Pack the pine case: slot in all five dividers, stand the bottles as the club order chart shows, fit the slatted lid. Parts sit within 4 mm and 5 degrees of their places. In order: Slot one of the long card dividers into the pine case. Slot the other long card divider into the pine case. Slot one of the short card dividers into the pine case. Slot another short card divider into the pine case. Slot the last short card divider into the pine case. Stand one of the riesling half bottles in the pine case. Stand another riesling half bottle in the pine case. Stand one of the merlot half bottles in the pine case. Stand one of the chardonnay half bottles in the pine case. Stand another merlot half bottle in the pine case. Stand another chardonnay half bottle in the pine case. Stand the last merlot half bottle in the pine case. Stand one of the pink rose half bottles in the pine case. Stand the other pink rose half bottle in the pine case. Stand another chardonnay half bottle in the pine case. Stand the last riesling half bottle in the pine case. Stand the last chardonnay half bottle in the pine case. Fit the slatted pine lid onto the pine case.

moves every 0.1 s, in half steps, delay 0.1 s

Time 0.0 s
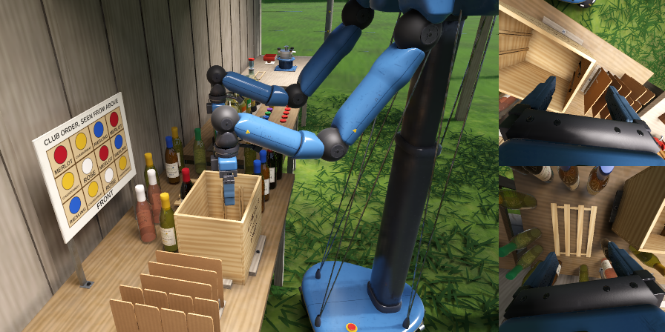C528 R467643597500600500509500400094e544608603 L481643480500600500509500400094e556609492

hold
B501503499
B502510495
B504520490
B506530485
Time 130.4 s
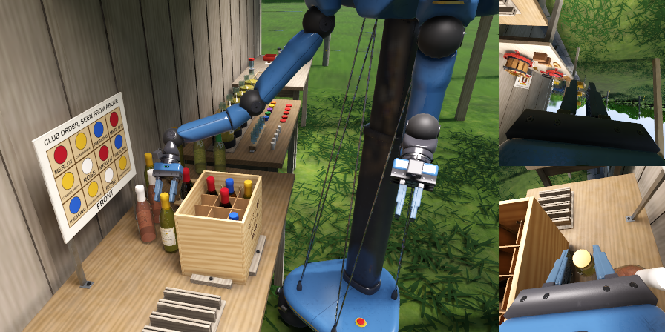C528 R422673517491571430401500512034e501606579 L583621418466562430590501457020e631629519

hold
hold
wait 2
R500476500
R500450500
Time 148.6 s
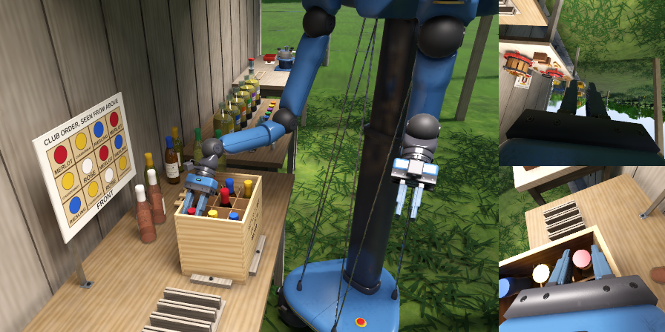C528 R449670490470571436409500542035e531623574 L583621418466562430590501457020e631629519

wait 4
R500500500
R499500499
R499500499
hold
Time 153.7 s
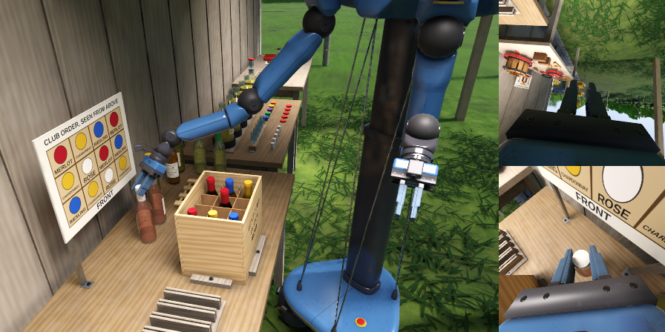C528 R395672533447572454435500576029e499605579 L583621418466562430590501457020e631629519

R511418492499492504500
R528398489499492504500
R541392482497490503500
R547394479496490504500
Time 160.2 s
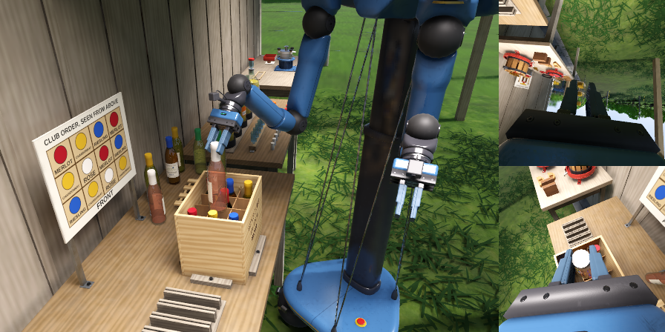C528 R469619503465568436412499547029e541626580 L582621418466562430590501457020e631629519

R501502501499500499500
R503508500
R503506500
hold
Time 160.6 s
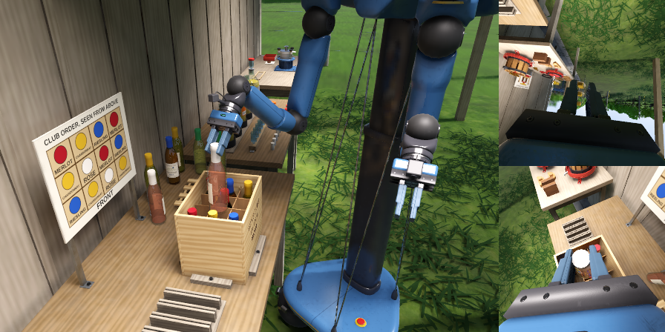C528 R469621503466568436412500547029e541627581 L582621418466562430590501457020e631629519

hold
R501496501499502499500
hold
R503500503500500500500
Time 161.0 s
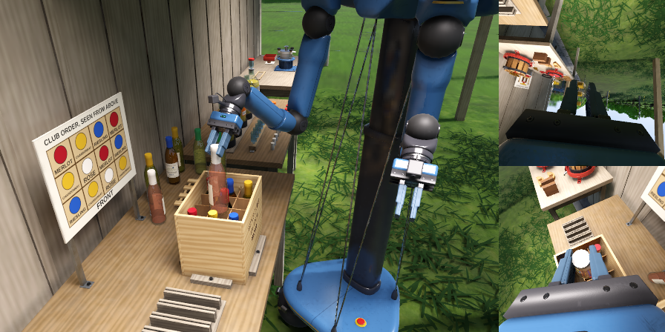C528 R469621503466568436412500547029e541627581 L582621418466562430590501457020e631629519

R503508503
R503514503
R503516503
R501522501
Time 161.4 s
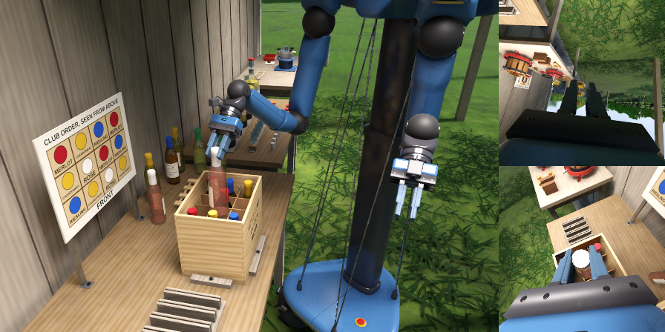C528 R469624503466568436412500547029e543627582 L582621418466562430590501457020e631629519

R503530500
R504548501
R503568503
R503578503
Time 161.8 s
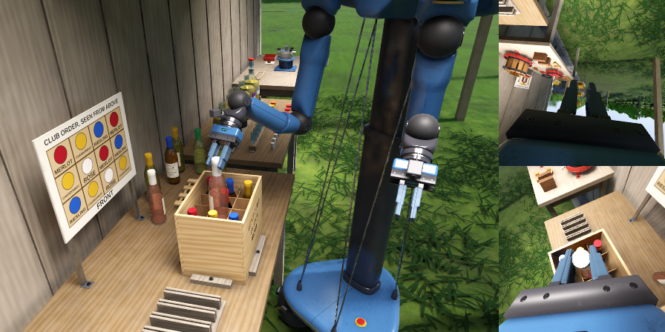C528 R469634503465568435412500547029e546628584 L582621418466562430590501457020e631629519

R503584503
R503586503
R503584503
R503576503
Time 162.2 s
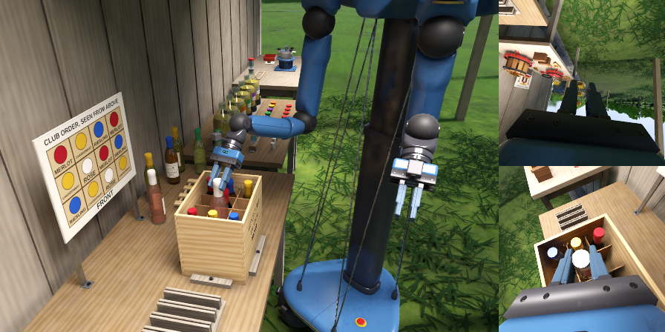C528 R469654503465568435412500547029e551629589 L582621418466562430590501457020e631629519

R503564503
R503550503
R503536503
R503518503
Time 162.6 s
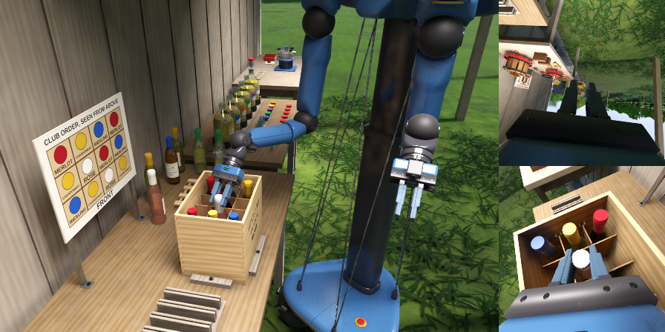C528 R469668503466568436412500547029e553629590 L582621418466562430590501457020e631629519

R501506501
R500502500500500500510
R501500501500500500506
hold
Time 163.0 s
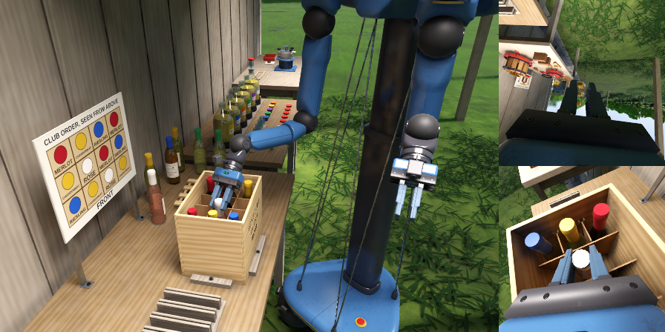C528 R469671503466569436412500547029e553629590 L582621418466562430590501457020e631629519

R501494501
hold
hold
hold
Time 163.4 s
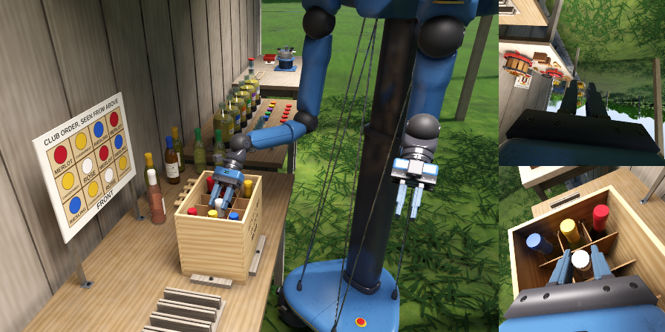C528 R469670503466568436412500547035e553629590 L583621418466562430590501457020e631629519

hold
hold
hold
R500502500
R499502499
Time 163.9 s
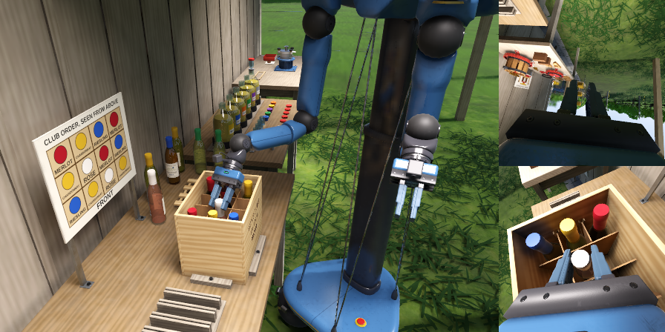C528 R469670503466569436412500547035e553629590 L582621418466562430590501457020e631629519

hold
hold
hold
R500476500
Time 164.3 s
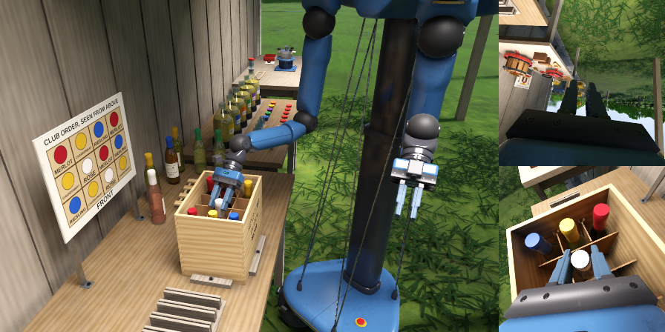C528 R469671503466569436412500547035e553629589 L583621418466562430590501457020e631629519

R501454501
R500450503
R496456504500500500509
R477466517
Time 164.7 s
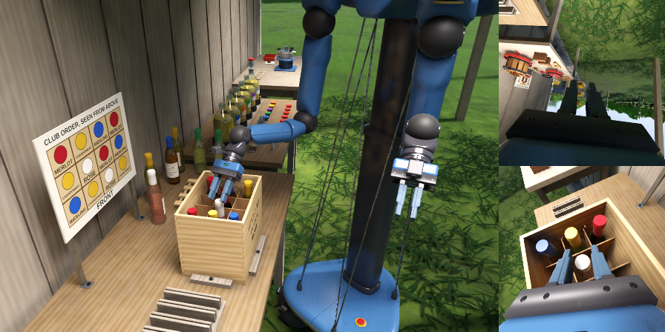C528 R469662503466569436412500547035e553629589 L583621418466562430590501457020e631629519

R459478535
R439488552501502499500
R424496563501504499500
R419500569
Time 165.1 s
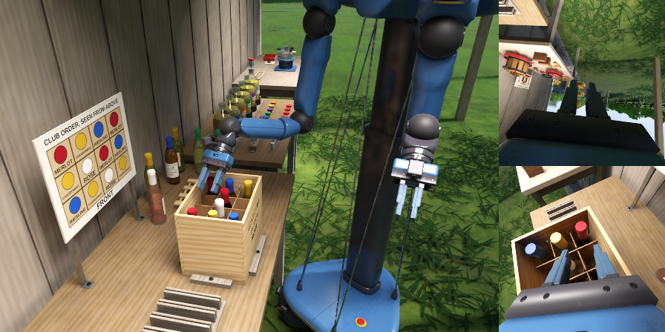C528 R458658512466569436412501548044e549629588 L583621418466562430590501457020e631629519

R417502570501504499500
R417504570503504500500
R420504570501504501500
R420504570501504501500
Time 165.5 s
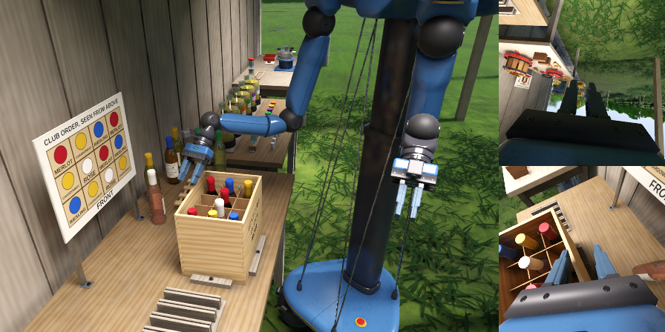C528 R442658526465570438413501550044e538627588 L583621418466562430590501457020e631629519

R419504569501504499500
R419504569501504499500
R419502569503504500500
R422502569
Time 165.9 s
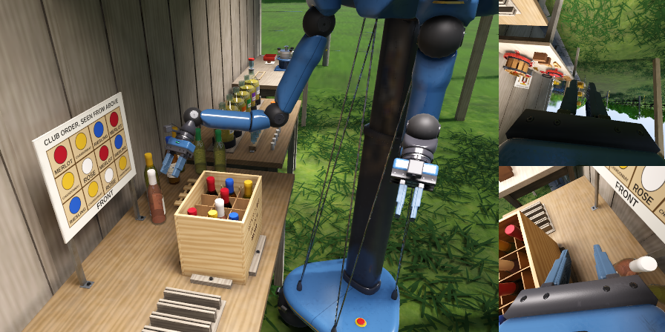C528 R421659543463570439415501552044e524622590 L583621418466562430590501457020e631629519

R424502566
R433504557503504500500
R446502548
R461500535
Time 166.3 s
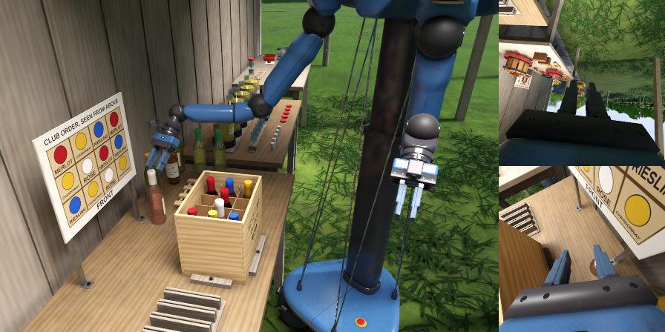C528 R405660556462571441416500554044e509614593 L582621418466562430590501457020e631629519

R473500524500502500500
R486500511
R494500506
hold
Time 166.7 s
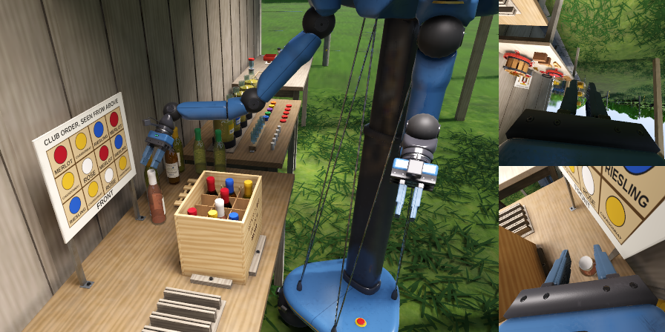C528 R400660561462571441416500555044e502609595 L582621418466562430590501457020e631629519

hold
R500500500
hold
R500502500
R500516500
R500532500
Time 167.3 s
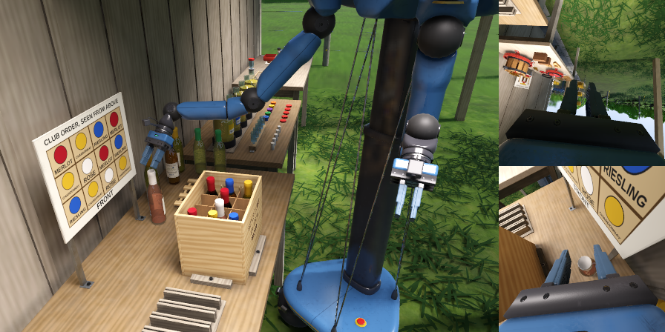C528 R400661561462571441416500555044e502609595 L583621418466562430590501457020e631629519

R499540501
R499540501501500501500
R499532501
R500524500
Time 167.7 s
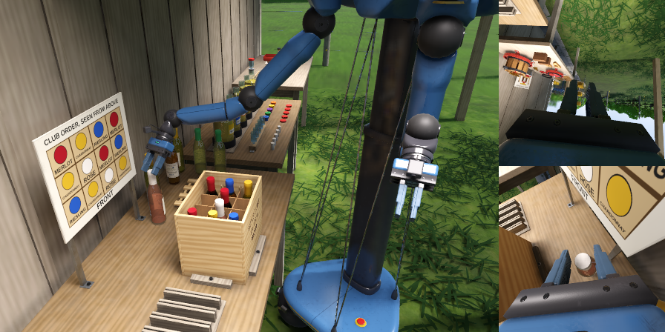C528 R399669561462571441416500555044e499607596 L583621418466562430590501457020e631629519

R500512500
hold
hold
R501500499500500500473
hold
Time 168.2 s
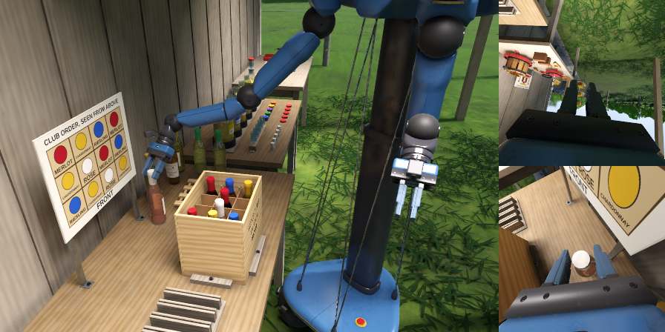C528 R399672561461571441416499555044e498605595 L583621418466562430590501457020e631629519

R500500500
hold
hold
hold
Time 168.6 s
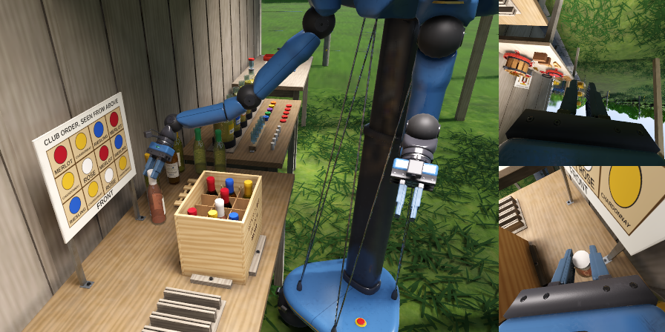C528 R399672561461571441416500555030e498605595 L583621418466562430590501457020e631629519

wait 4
R501498501
hold
hold
hold
R501474501500498500500
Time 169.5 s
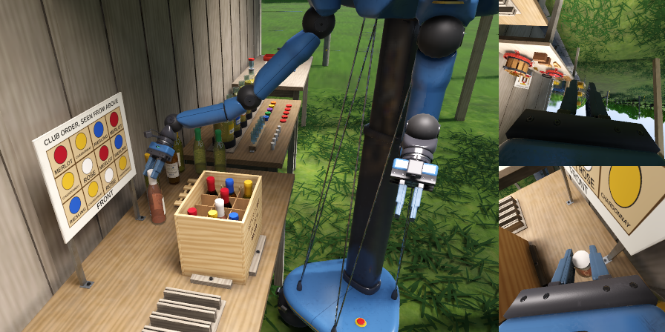C528 R399672561461571441416499555030e498606595 L582621418466562430590501457020e631629519

R501448501
R500416497499496501500
R511396494499494501500
R518386490499492504500
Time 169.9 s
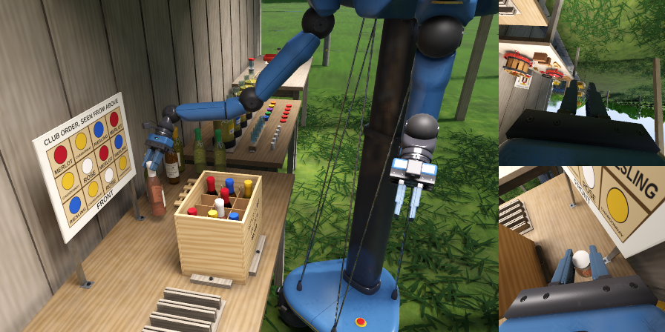C528 R400661561464572441415501552030e501608596 L582621418466562430590500457020e631629519

R526390486499492504500
R533396482497492503500
R537398478497492503500
R544400474497490503500
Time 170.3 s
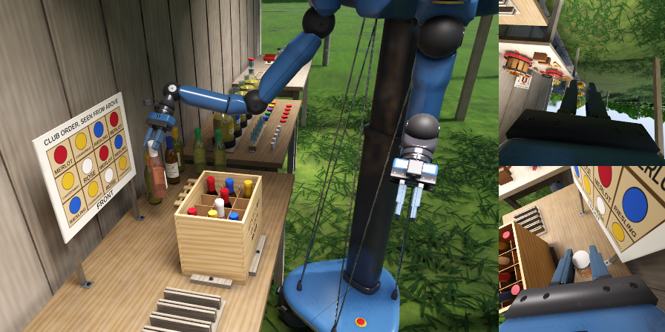C528 R407638558467572439412501548030e504611595 L582621418466562430590500457020e631629519

R551402472499490504500
R557406469499490504500
R561410468497490503500
R568418464499490501500
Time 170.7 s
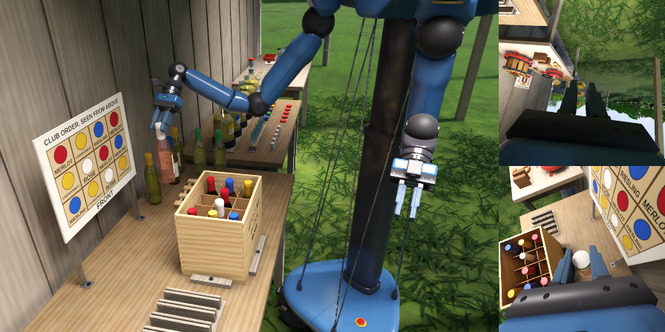C528 R418619552471572437409500542030e506612593 L582621418466562430590500457020e631629519

R575430460499490501500
R581442457497490503500
R587454454497492503500
R592470451499492501500
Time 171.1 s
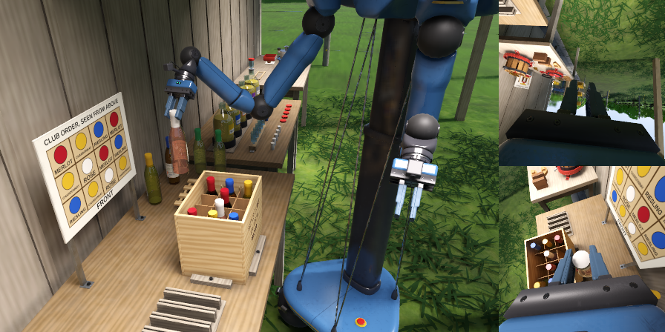C528 R435606544475572435406500535030e509614590 L582621418466562430590500457020e631629519

R597482450499492501500
R598492451499492501500
R598496451499492501500
R595498451499492501500
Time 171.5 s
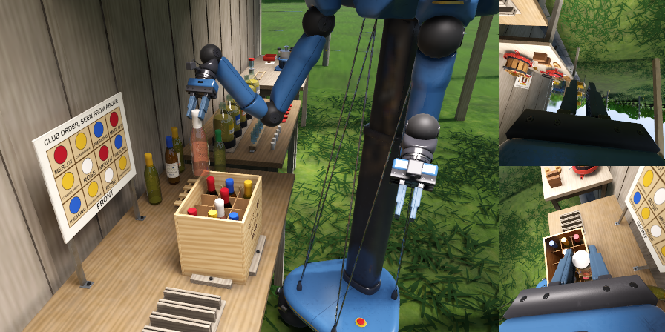C528 R455603533479572434405500531030e519619586 L582621418466562430590500457020e631629519

R595498451499492501500
R594500453500494500500
R591500456500494500500
R578498463497494500500
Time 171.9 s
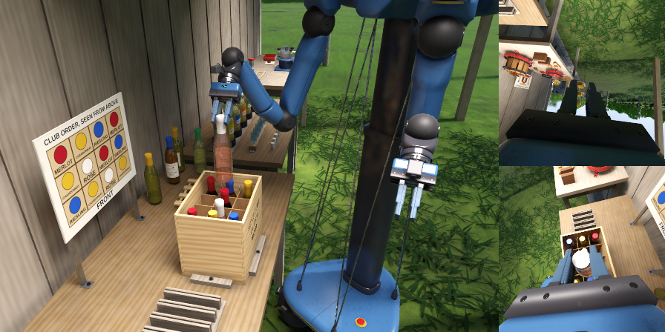C528 R476604523482572433403500526030e531624583 L582621418466562430590500457020e631629519

R563498470497494500500
R547498479
R531498486
R518496493500498500500
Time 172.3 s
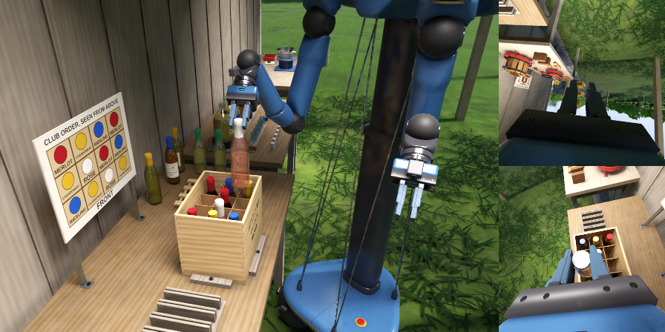C528 R489605516484571432403500523030e539626582 L583621418466562430590501457020e631629519

R509496497
hold
hold
hold
R504518501
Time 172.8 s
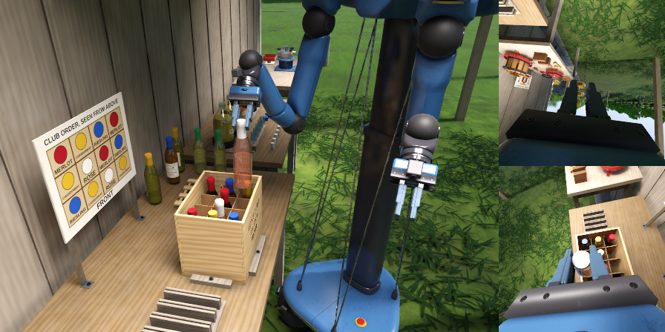C528 R490605515484571432403500522030e540627582 L582621418466562430590501457020e631629519

R506542500
R504556501
R504556504
R503550503
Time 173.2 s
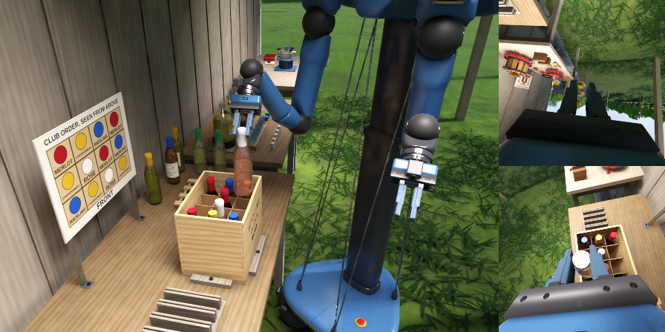C528 R491613515484571431402500522030e547628587 L582621418466562430590501457020e631629519

R503540503
R501536501
R501538501
R503554503
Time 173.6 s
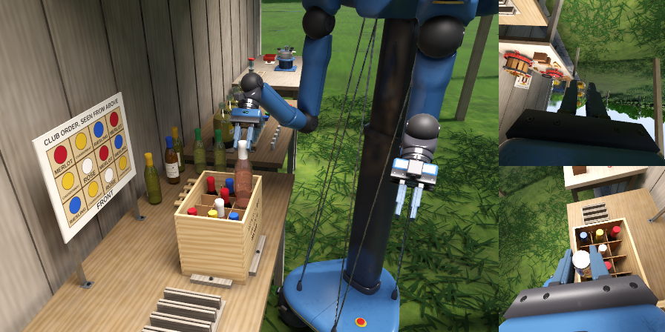C528 R491624515484571432403500522030e554630591 L582621418466562430590501457020e631629519

R503572503
R501586504
R501594504
R503596503
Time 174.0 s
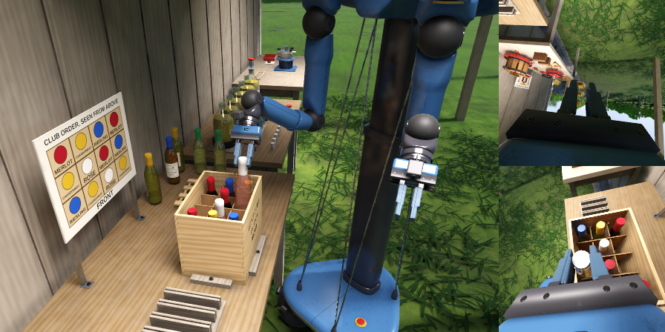C528 R490641515484571431403499522030e562630596 L582621418466562430590501457020e631629519

R503592503
R503580503
R503564503
R503546503
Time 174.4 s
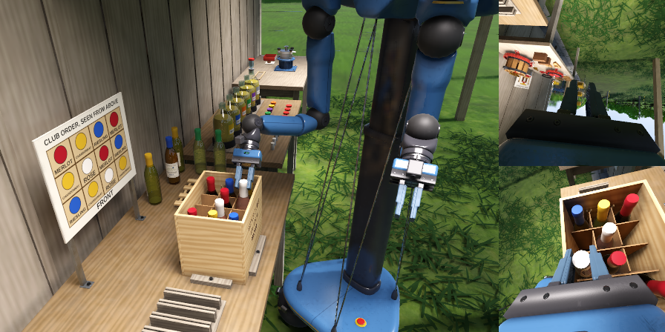C528 R491662515484571431403500522030e567630599 L582621418466562430590501457020e631629519

R503530503
R501514501
R500506500500500500510
R500500500500500500505
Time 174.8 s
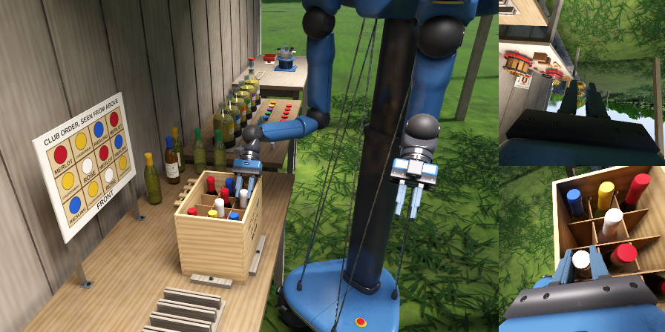C528 R491670515484571432403500522030e567629600 L582621418466562430590501457020e631629519

hold
hold
hold
hold
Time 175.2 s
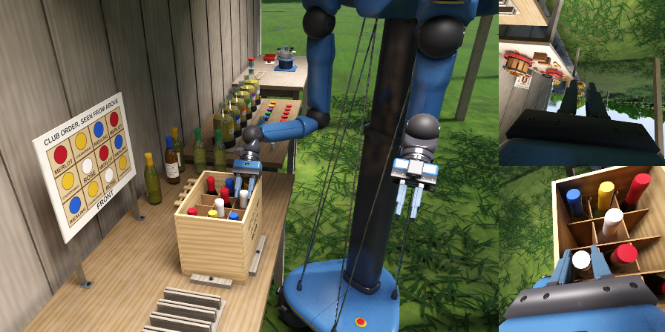C528 R491670515484571432403500522035e567629599 L583621418466562430590501457020e631629519

hold
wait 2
R501478501
R501454501
R500450500
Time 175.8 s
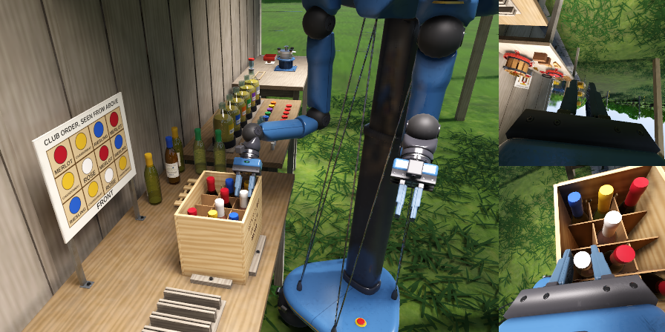C528 R491667516484571432403500522035e567629600 L582621418466562430590501457020e631629519

R499454501
R491466506500502500500
R481478513500504500509
R462488529500508500500
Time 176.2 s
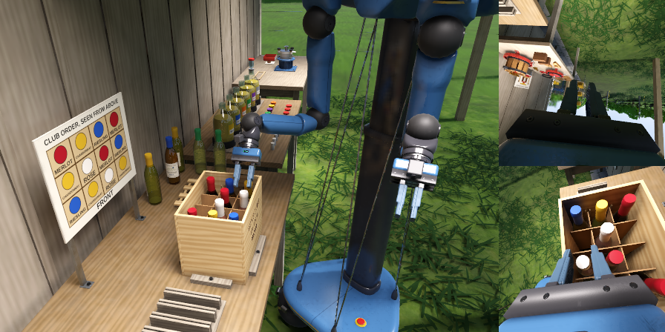C528 R490659516484571432403500523035e566630599 L583621418466562430590501457020e631629519

R440494547500514500500
R424498560500518500500
R417500567500520500500
R414500567500520500500
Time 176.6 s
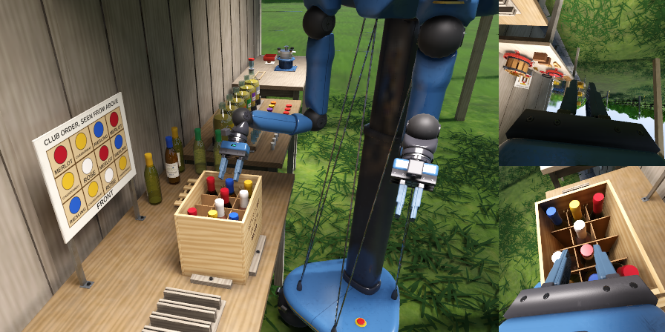C528 R478657526478571434405500532044e563630596 L583621418466562430590501457020e631629519

R416502568500520500500
R416504568501520501500
R414502567501520501500
R414502567500520500500
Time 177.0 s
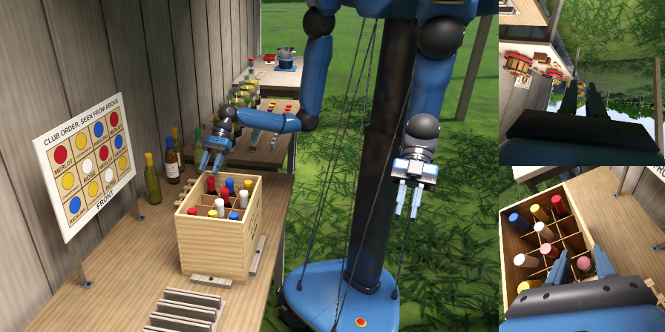C528 R456657543467571438412500548044e555630594 L583621418466562430590501457020e631629519

R416502568500520500500
R416502568501520501500
R416502568501520501500
R416502568501520501500
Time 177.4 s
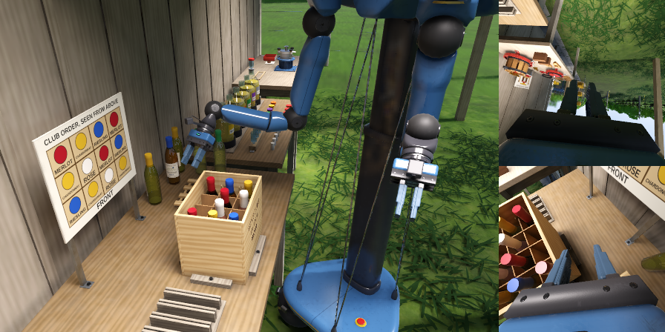C528 R437658558458571444420500560044e543628594 L583621418466562430590501457020e631629519

R417502570500520500500
R417502570500520500500
R417502570501520501500
R416502568501520501500
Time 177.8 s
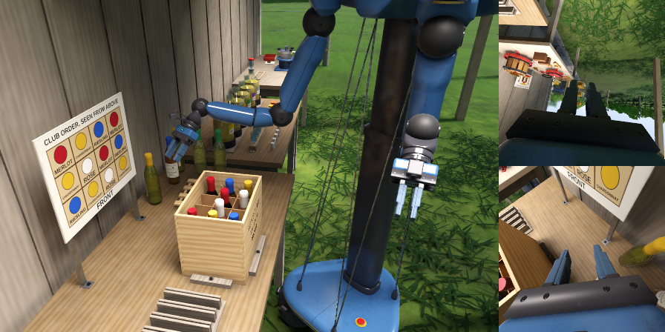C528 R418659573450571451430500572044e529624597 L583621418466562430590501457020e631629519

R417500570500520500500
R419500569500520500500
R422502566503520500500
R433502557503518500500
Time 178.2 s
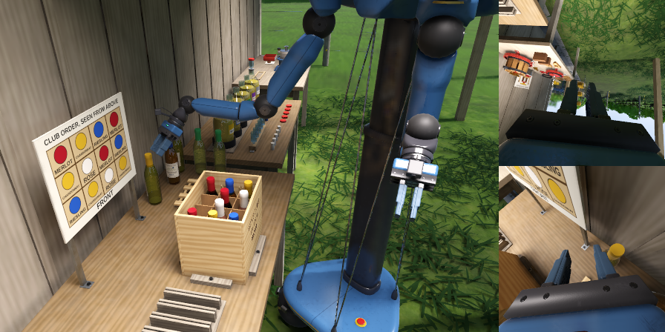C528 R400659589443571458442501581044e514617601 L583621418466562430590501457020e631629519

R444500546501514501500
R460500534500510500500
R473500524500506500500
R484500513501504501500
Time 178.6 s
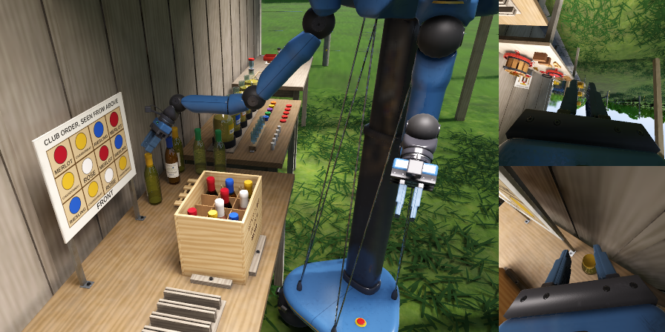C528 R388660598440571464449500586044e503609605 L582621418466562430590501457020e631629519

hold
R500498500
R500498500
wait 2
R499518501
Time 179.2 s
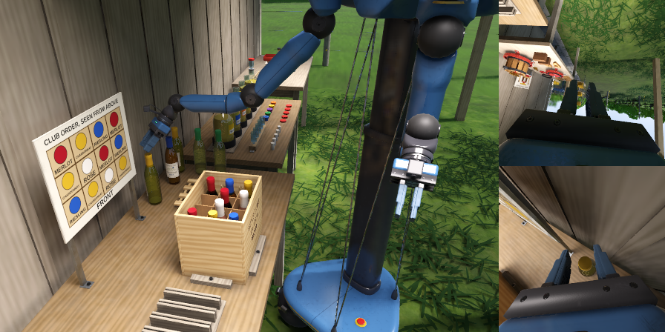C528 R387660599439571465450499587044e501607606 L583621418466562430590501457020e631629519

R499536501
R500544503
R501544501
R500534500
